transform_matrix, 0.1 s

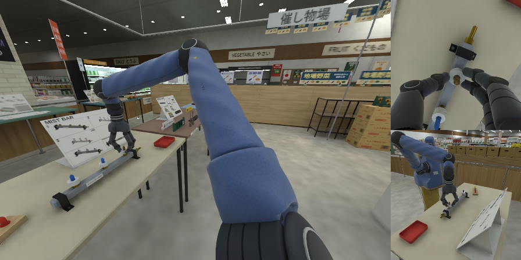R 831 -409 89, 0 0 -100, -84 -55 0, 24, tips 0 -24 175, 15 22 178, -15 22 177. Camera 108 -84 466, 52 -78 -36, -83 -56 0
matrix: 0.547 -0.837 -0.001 0.831 -0.837 -0.547 0.004 -0.409 -0.004 -0.001 -1.000 0.089; gripper: 0.024; thumb: 0.000 -0.024 0.175; index: 0.015 0.022 0.178; middle: -0.015 0.022 0.177

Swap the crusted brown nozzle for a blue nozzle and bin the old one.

matrix: 0.840 -0.542 0.002 0.830 -0.542 -0.840 -0.002 -0.407 0.003 0.001 -1.000 0.089; gripper: 0.009; thumb: 0.000 -0.010 0.170; index: 0.015 0.011 0.174; middle: -0.015 0.012 0.174
